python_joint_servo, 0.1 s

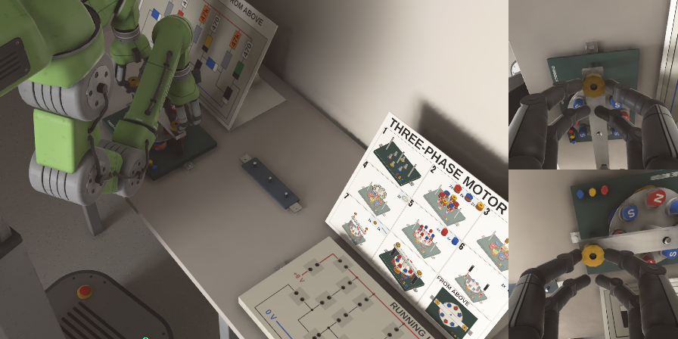R joints -18 -19 51 86 106 163 55, 418 -89 899, 1 0 -100, 36 93 0, 23, tips 18 -19 147, 18 20 147, -18 10 144, -18 -11 145. L joints -16 -31 85 50 131 133 -54, 442 91 898, 0 0 -100, 93 -36 0, 23, tips 19 20 147, 18 -19 147, -18 -10 144, -18 10 144. Torso joints 733. Base. Camera -352 -910 2005, 52 41 -75, 62 -78 0
right.servo_j([-0.313, -0.325, 0.889, 1.504, 1.852, 2.852, 0.959])
right.gripper.move(0.023)
right.move_thumb(0.018, -0.019, 0.147)
right.move_index(0.018, 0.020, 0.147)
right.move_middle(-0.018, 0.010, 0.144)
right.move_ring(-0.018, -0.011, 0.145)
left.servo_j([-0.286, -0.536, 1.488, 0.880, 2.291, 2.316, -0.937])
left.gripper.move(0.023)
left.move_thumb(0.019, 0.020, 0.147)
left.move_index(0.018, -0.019, 0.147)
left.move_middle(-0.018, -0.010, 0.144)
left.move_ring(-0.018, 0.010, 0.144)
torso.move(0.733)
base.move(0.000, 0.000, 0.000)

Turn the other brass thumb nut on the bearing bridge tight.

right.servo_j([-0.301, -0.344, 0.888, 1.530, 1.807, 2.896, 1.418])
right.gripper.move(0.008)
right.move_thumb(0.018, -0.016, 0.146)
right.move_index(0.018, 0.015, 0.145)
right.move_middle(-0.018, 0.015, 0.145)
right.move_ring(-0.018, -0.016, 0.146)
left.servo_j([-0.278, -0.579, 1.506, 0.907, 2.287, 2.322, -1.464])
left.gripper.move(0.008)
left.move_thumb(0.019, 0.015, 0.146)
left.move_index(0.018, -0.015, 0.146)
left.move_middle(-0.018, -0.013, 0.145)
left.move_ring(-0.018, 0.013, 0.145)
torso.move(0.732)
